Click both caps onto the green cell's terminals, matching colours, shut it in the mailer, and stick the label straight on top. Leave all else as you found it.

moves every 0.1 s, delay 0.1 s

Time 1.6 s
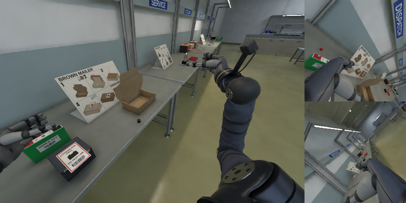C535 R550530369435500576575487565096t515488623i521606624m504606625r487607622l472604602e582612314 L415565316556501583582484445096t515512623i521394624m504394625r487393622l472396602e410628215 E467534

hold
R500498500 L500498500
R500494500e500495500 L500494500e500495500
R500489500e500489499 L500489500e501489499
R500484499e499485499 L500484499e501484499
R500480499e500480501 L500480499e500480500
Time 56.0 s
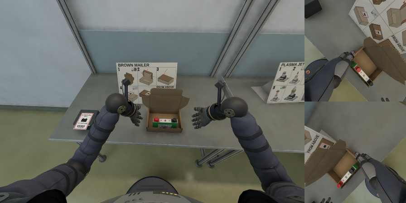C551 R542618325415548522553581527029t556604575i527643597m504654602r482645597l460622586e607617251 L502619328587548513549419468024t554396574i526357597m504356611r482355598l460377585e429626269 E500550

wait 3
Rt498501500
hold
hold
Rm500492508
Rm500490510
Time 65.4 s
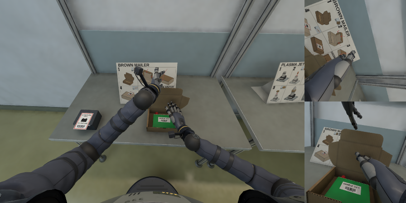C551 R524648338452576543514458590026t555604574i525638603m504653602r482645597l460623585e610616248 L526584362587489548537451421018t555396574i522380617m504346602r482355598l460377585e438620282 E500550

Ri499490508
Ri499492507
Ri499491506
Ri499493505
hold
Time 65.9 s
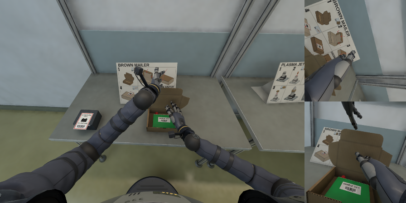C551 R524648338452576543514458590019t555604574i523624615m504653602r482645597l460623585e610616248 L526584362587489548537451421018t555396574i522380617m504346602r482355598l460377585e438620282 E500550

hold
L500504500
L500509498
L499510492
L499508485
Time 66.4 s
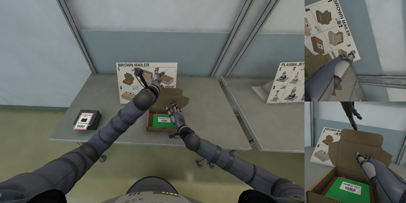C551 R524648338452576543514458590017t555604574i522620617m504653602r482645597l460623585e610616248 L526586361587489547537451421018t555396574i522380617m504346602r482355598l460377585e438621281 E500550

L499509482e495507487
L499512482l495499498e494507486
R500500502m500501498 L499516484l491498496
Rm501502496 L499520487l488498494
Rm501504494 L500525491l488497493
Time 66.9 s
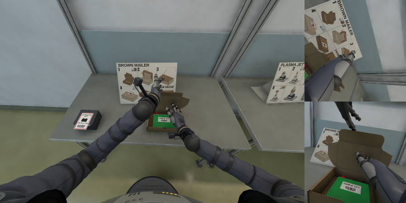C551 R524648338452576544515457589017t555604574i522620617m504652604r482645597l460623585e609616248 L526589353588489547537453420019t555396574i522380617m504346602r482355598l466379588e436625275 E500550

Rm501504495 L500528495l487494490
Rm500501500 L499525498l489496493
Rm499498503 L499521499l495500500e495504489
Rm499495507 L499516500l498503504
Rm499495507 Ll502503505
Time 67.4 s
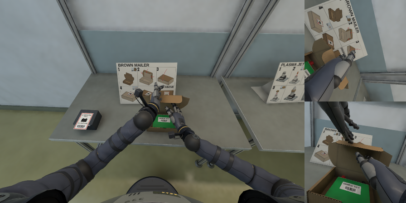C551 R524648338452576544515458589018t555604574i522620617m505655600r482645597l460623585e609616248 L526599349587489547537452421018t555396574i522380617m504346602r482355598l457377584e435628267 E500550

Rm499495506 Ll504503505
Rm500500499 Lr499500499l504500500
Rm501503496 Lr497497495l501497496
Lr495496494l497496495
Lr494497495l493497496
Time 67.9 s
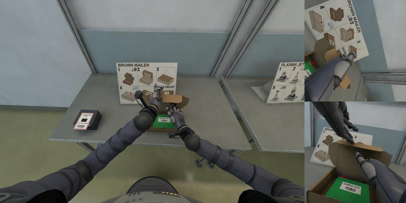C551 R524648338452576544514458590016t555604574i522620617m504651604r482645597l460623585e610616248 L526601349587490548537452421019t555396574i522380617m504346602r484355597l465381590e434628266 E500550

Rm500501499 Lr492498497l489498496
R502501495 L499501498r492499499l488498495
R507501485 L499497492r493501501l488498495
R514499474499501502500 L500492484r497501502
R522496464497503505500e523483470 L500485478r503502503l497497495
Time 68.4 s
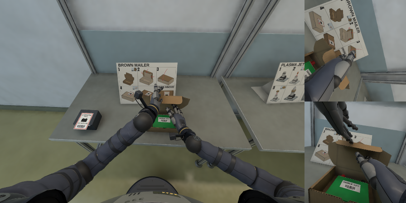C551 R526648334452576543514458590017t555604574i522620617m505654602r482645597l460623585e611615245 L525599347587490547537452421018t555396574i522380617m504346602r477354596l456380588e435629265 E500550

R524490471494506509500 L496482474r506501501l505495495
R521484492490509515500 L489483472r505500500l510494494e490502491
R516480510487512519500 L477491477499500500500l510495494e484502484
R514478518486513520500 L465501485497501502500l504498498e476502477
R514478520486512520500 L462512496494501505500l498501501e468496487
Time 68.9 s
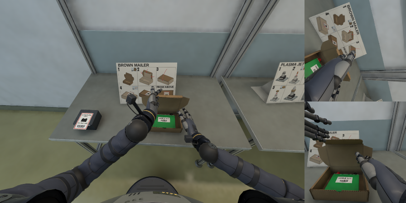C551 R536641326442570540534477591017t555604574i522620617m505654602r482645597l460623585e621607237 L520592334587490548538451422018t555396574i522380617m504346602r482355598l463374581e431630260 E500550

R514478519487512520500 L467521510491501509500
R515478519487513519500 L472526521488501511500l497502502
R515479520486513519500 L476528526487502512500l499503503
R514479519486513520500 L478529527487502512500
R514478518487513520500 L479528528486501512500l500501501e485482525
